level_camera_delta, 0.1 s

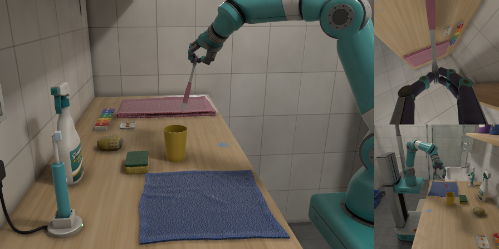R 29 144 1052, -41 60 69, -90 -41 -17, 5, tips 0 -10 122, 10 9 123, -10 9 123. Camera 443, 0 32 95, 100 0 0

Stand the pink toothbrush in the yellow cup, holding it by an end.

R469497478517480492495t500517491i500487494m500487494
